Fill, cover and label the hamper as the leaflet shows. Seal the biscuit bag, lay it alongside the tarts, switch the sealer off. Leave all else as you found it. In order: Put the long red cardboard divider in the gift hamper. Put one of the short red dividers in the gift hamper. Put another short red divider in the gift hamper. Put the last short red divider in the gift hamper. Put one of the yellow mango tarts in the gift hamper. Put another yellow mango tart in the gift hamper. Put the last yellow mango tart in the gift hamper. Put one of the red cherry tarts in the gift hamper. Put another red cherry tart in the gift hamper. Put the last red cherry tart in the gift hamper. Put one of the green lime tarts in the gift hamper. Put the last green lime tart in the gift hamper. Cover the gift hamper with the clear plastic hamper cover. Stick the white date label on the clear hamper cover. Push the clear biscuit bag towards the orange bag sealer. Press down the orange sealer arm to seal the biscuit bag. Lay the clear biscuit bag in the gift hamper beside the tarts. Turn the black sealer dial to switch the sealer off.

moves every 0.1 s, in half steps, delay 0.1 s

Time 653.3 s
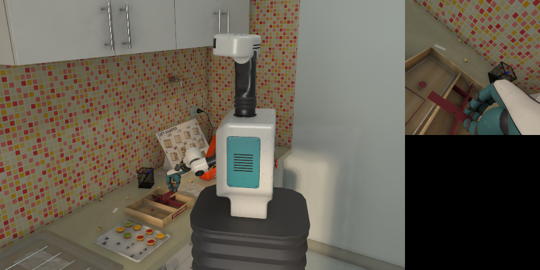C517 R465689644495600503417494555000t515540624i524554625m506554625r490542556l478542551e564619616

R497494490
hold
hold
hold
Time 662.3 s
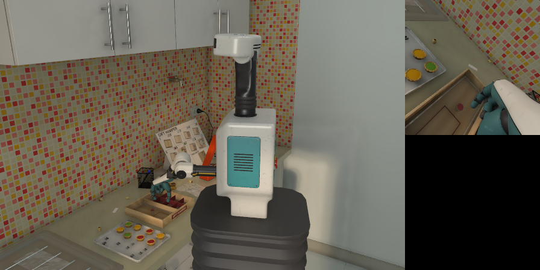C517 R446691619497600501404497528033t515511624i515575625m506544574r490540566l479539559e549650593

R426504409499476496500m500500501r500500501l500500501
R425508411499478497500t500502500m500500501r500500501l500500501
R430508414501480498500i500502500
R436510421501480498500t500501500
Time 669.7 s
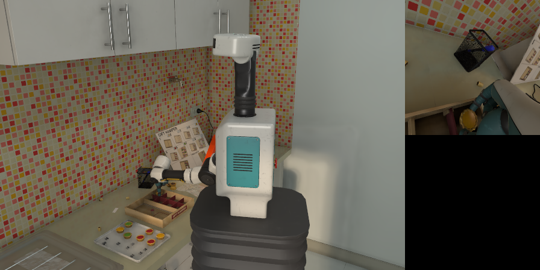C517 R442705669500600500480500598020t516522624i515570626m507544567r490541560l479540554e509645593

Rt500497500i500503500
hold
hold
Rt499500500i500502500
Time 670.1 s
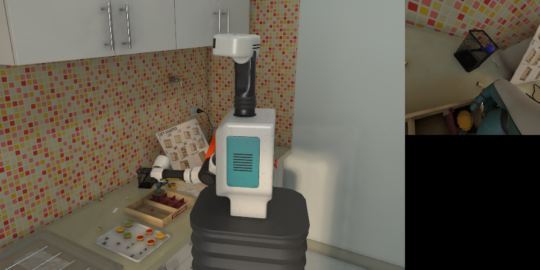C517 R442705669500600500480500598024t516520624i515573626m506544567r490541560l479540554e509645593

Rt500501500
Rt500501500
R501494498i500502500
R501492498
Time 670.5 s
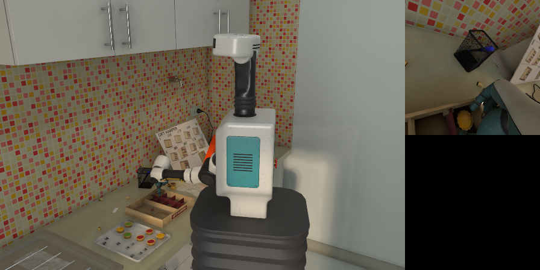C517 R442704669500600500480500598024t516521624i515573625m506544567r490541560l479540554e509645593

R501488498t500499500
R501488498
hold
R503496497m500499503r500500502l500500502
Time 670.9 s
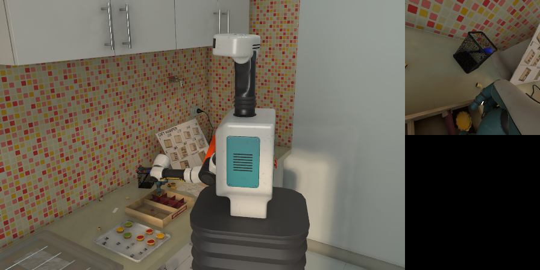C517 R442703669500600500480500598025t516520624i515575625m506544567r490541560l479540554e510645594

hold
Rm500500504l501499502
Rr500500502l500500502
Rm500500502
Rl500500501
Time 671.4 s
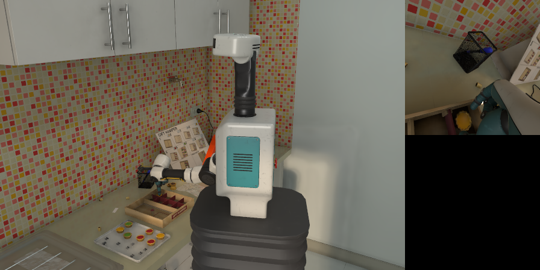C517 R442703669500600500480500598025t516520624i515575625m507543572r490541564l478540558e510645594

R503494499r500499501
hold
Ri500499500
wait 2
R501474496t499496500i500504500m500500501r500500501l500500501
R501454492500498500500
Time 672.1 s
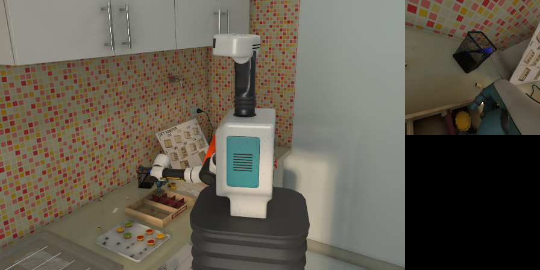C517 R442703669500600500480500598024t516520624i515574625m507543572r490540564l478539558e510645594

R491448471500488500500m500500502l500500501
R482460443498476499500r500500501l501500501
R470472416498468499500
R461476400500464500500
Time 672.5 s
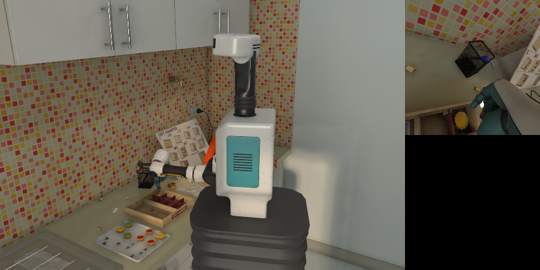C517 R440694662500600500470500595030t515516624i515578625m506543574r490540566l479539559e515648593

R454480393500464500500
R454482395500464500500
R452486394500466500500
R452490394500468500500
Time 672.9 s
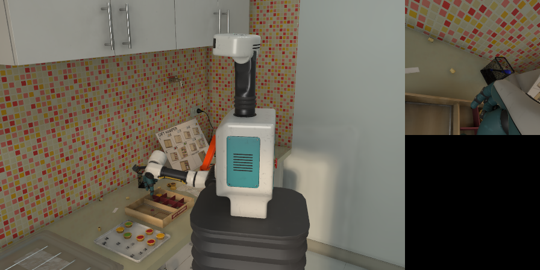C517 R431691641500600500447500585030t515516624i515578625m506543574r490540566l479539559e515653583

R453492397498470499500
R451494396497472501500
R454498395499474502500
R454502393499476502500
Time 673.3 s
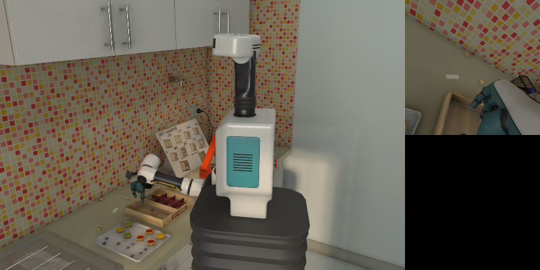C517 R421690621500600500431501572030t515516624i515578625m506543574r490540566l479539559e509657570

R454504393500476500500
R456506394500478500500
R462508402500480500500
R466512414500484500500
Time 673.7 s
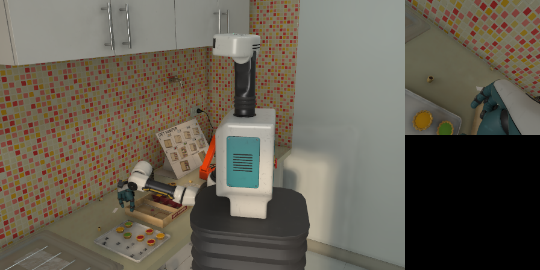C517 R411692597500600500419500559030t515516624i515578625m506543574r490540566l479539559e504657554

R478520442500488500500
R490528469
R501520492
hold
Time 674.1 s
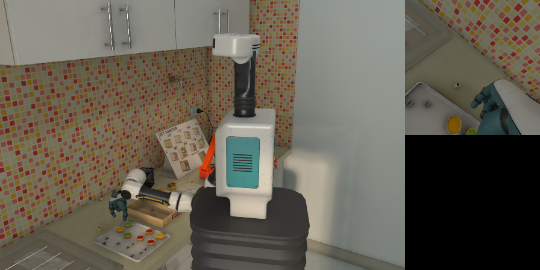C517 R408697590501600500416501555030t515516624i515578625m506543574r490540566l479539559e502657549

R503498499
hold
hold
R499512496
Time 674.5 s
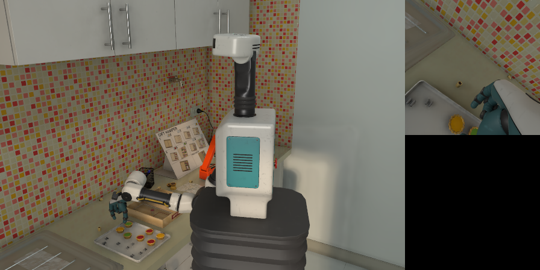C517 R408697590501600500416501555030t515516624i515578625m506543574r490540566l479539559e502657549

R499528496
R501538496
R501536498
R501536498
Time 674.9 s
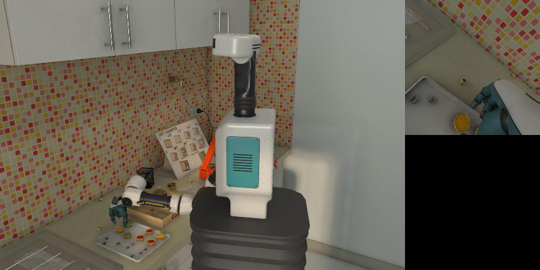C517 R408705589501600500416501555030t515516624i515578625m506543574r490540566l479539559e503657549

R501530498
R503518499
hold
hold
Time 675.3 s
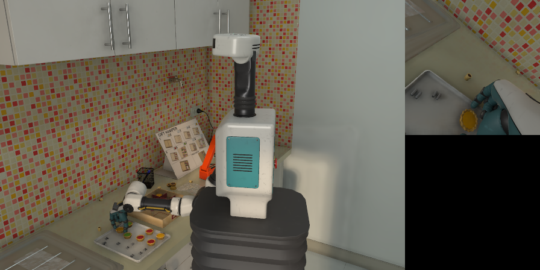C517 R408709589500600500416501555030t515516624i515578625m506543574r490540566l479539559e503657550

R501496498
hold
hold
hold
R499496497
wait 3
Rt500505500i500495500
hold
Rt500505500i500495500
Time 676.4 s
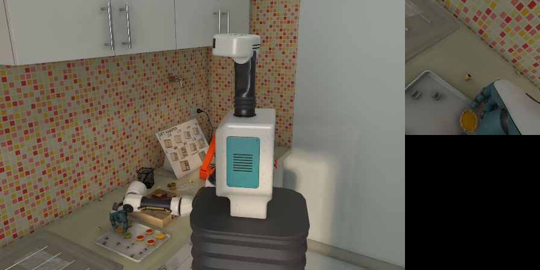C517 R407709589500600500416501555025t515519624i515574625m507543574r490540566l479539559e503657549

Rt500504500i500495500
Rt500504500
Rt500499500i500499500
Rt500503499i500496499m500500499r500500499l500500499
Rm500500497r500500497l500500498
Rt500505499i500495499l500500497
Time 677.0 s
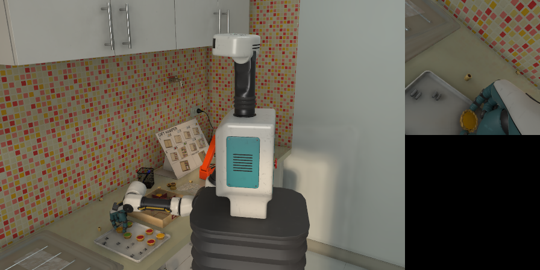C517 R407709589500600500416501555021t515521624i515570625m507543573r490540565l479539558e503657550

Rm500500497r500500497
Rm500500497l500501498
Rt501505500m500500497r499501498
Rl500501499
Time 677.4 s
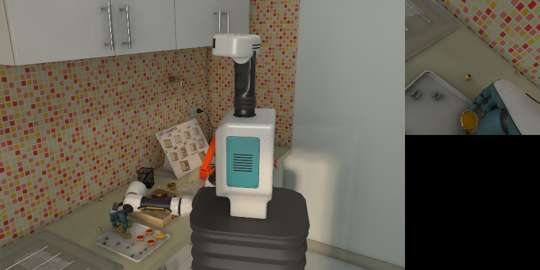C517 R407709589500600500416501555020t515522624i515570625m507544569r490540562l479540555e503657550

R501494498r500501498l500500499
R503476499t500505499i501495499m500500499
R504454501499498502500
R516442516499488502500
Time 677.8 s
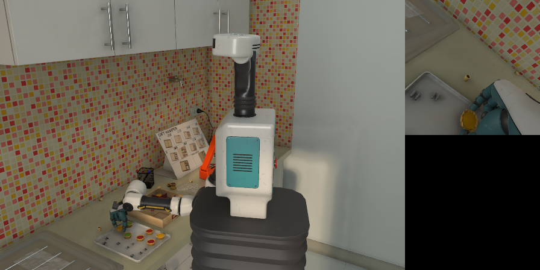C517 R407705590500600500416500554020t515522624i515570625m507544568r490541560l478540555e503657549

R534442535500476500500
R554448557500466500500
R566454572500460500500
R574464579500458500500
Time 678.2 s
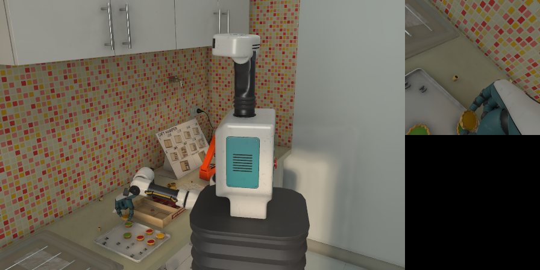C517 R416695600500600500407500536020t515522624i515570625m507544568r490541560l478540554e512659562

R576468579500458500500
R578472580500460500500
R578478580500462500500
R578488580500464500500
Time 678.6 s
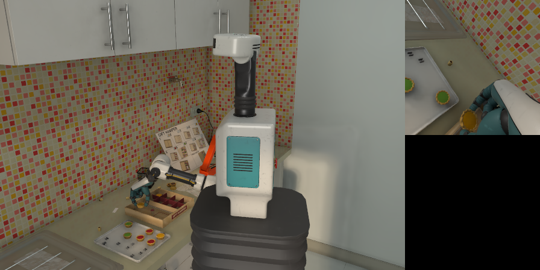C517 R432690616500600500400500509020t515522624i515570625m507544568r490541560l478540554e530654588

R580498581500464500500
R581504579498466499500
R581508579498466499500
R574508572500470500500
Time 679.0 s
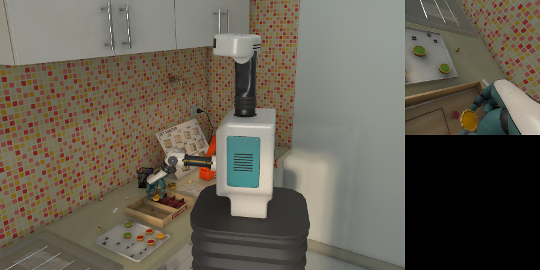C517 R448691632500600500401500484020t515522624i515570625m507544568r490541560l478540554e546636610

R566510565500476500500
R544516543500484500500
R524520523498490499500
R507516505
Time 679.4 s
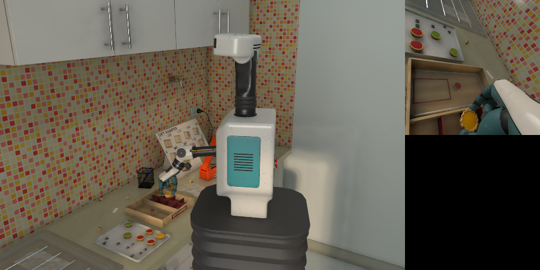C517 R457695642500600500404500472020t515522624i515570625m507544568r490541560l478540554e549626616

hold
hold
R501496498
hold
R501504498
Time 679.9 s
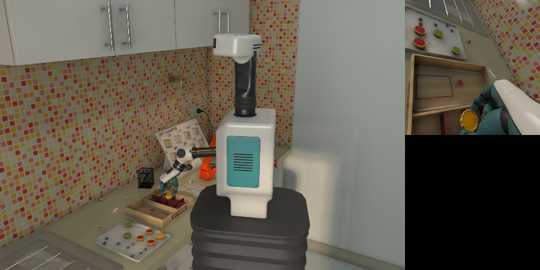C517 R458696642500600500404500471020t515522624i515570625m507544568r490541560l478540554e549627616

R499516497
R499526496502500501500
R499528497
R501530498
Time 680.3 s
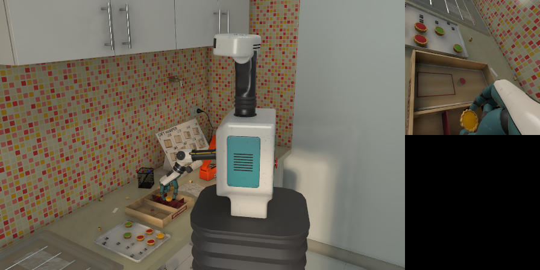C517 R458701642500600500404500471020t515522624i515570625m507544568r490541560l478540554e548631613

R499528497
R499520497
hold
R501500498
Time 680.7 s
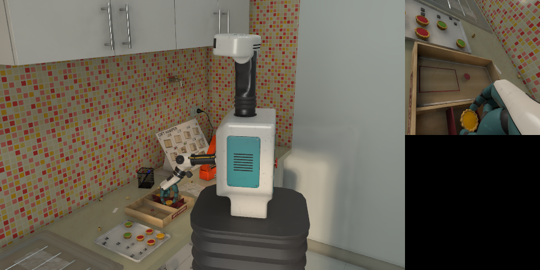C517 R457705642500600500404500471020t515522624i515570625m507544568r490541560l478540554e545634611

hold
hold
Rt499503500i500496500
Rt500501500i500499500
Rt500499500i500501500
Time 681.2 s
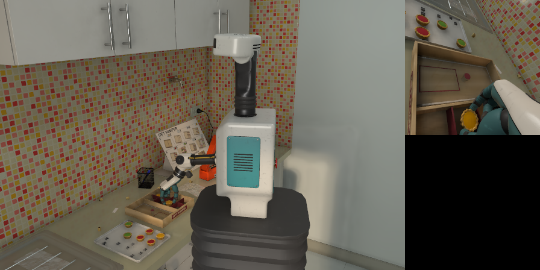C517 R457705642500600500404500471020t515523624i515571625m507544568r490541560l478540554e545634611

Rt500497500i500502500
hold
hold
Rt500497500
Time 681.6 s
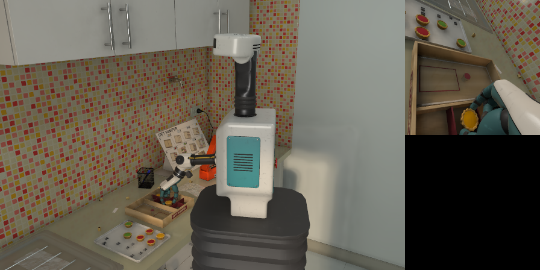C517 R457705642500600500404500471021t516523624i515573626m507544568r490541560l478540554e545634611

Rt500496500
hold
Rt499495501
R501496498
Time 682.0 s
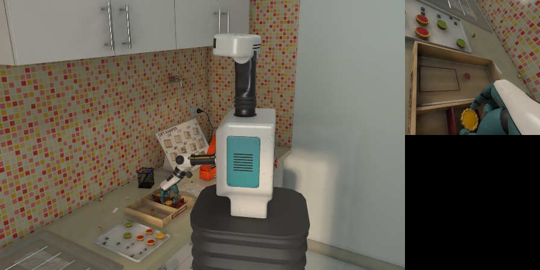C517 R457705642500600500404500471022t516522624i515573626m507544568r490541560l478540554e545635611

Rt499495501
R501494498t499494500
R501490498
R501488498t499494500i501500499
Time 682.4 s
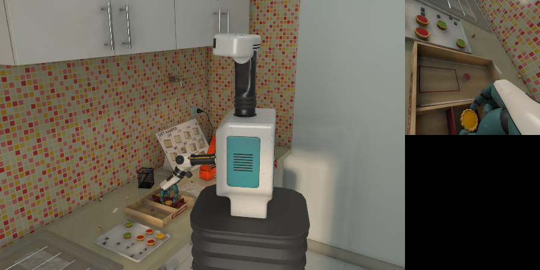C517 R457705642500600500404500471024t516520624i515573626m507544568r490541560l478540554e546634611

R501490498
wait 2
Rt499498500
Rt499499500
hold
Rt499497501i500503501
R501482498t498495501i499504501m500500503r500500502l500500502
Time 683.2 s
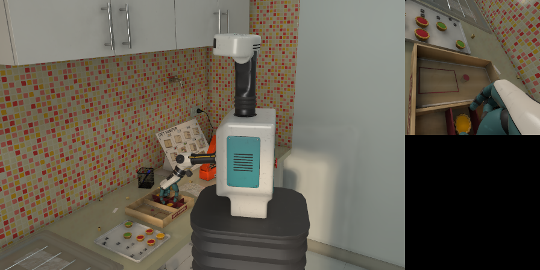C517 R457704642500600500404500471026t516518624i516573625m507544568r490541560l478540554e546634612

R501460498m500500505
R499448478500502500500t499498500m500500505
R497452448500504500500t501501500i500501500r500500502l500500502
R496464414500504500500t501502500m499500502
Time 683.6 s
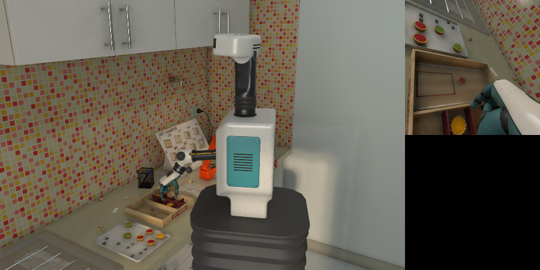C517 R457697639500600500404500472032t514514625i515577626m507543573r490541562l478540556e551628615

R494472394500504500500r500500502
R494480384498504499500m500500501r500500502l500500501
R495486380498506499500
R494492377r500500502
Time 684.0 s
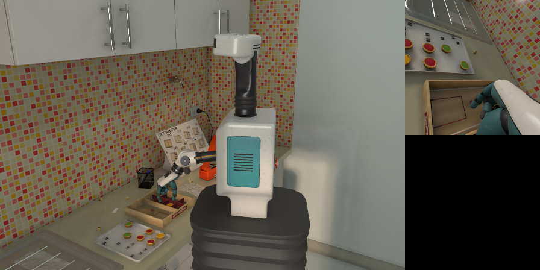C517 R456692619500600500403500475030t515515625i515577626m506543574r490541565l478540558e557632610

R491498378500504500500r500499501l501499501
R491502380500504500500
R491506380
R489508384500502500500
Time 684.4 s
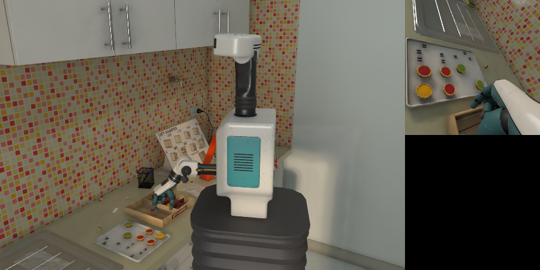C517 R455692595500600500402500478030t515515625i515577626m506543574r490540566l479539559e556652587

R489508390500502500500
R492516419
R495526454
R498526482
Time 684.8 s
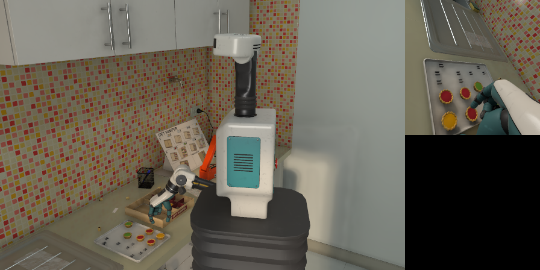C517 R454695576500600500402500480030t515515625i515577626m506543574r490540566l479539559e551662560

hold
hold
hold
hold
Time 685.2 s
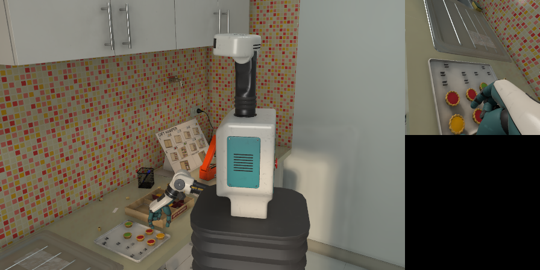C517 R454698576500600500402500479030t515515625i515577626m506543574r490540566l479539559e551662559

hold
hold
R498500499
hold
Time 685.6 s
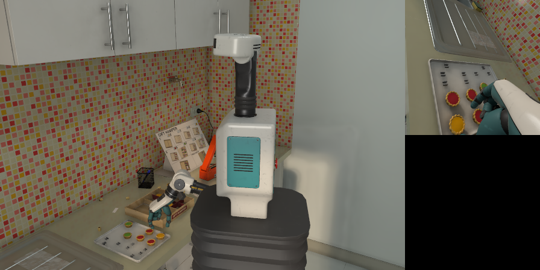C517 R453698575500600500402500479030t515515625i515577626m506543574r490540566l479539559e551662559

hold
hold
R497512497
R497528497
R499538497
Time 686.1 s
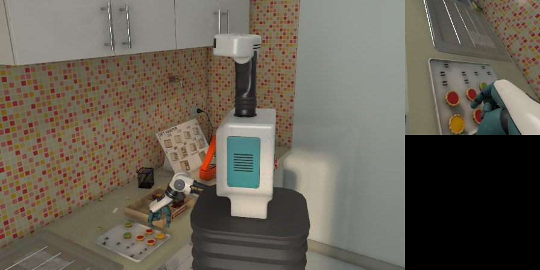C517 R453700575500600500402500479030t515515625i515577626m506543574r490540566l479539559e551663558

R501538498501500498500
R501534498
R499528497
R498518499
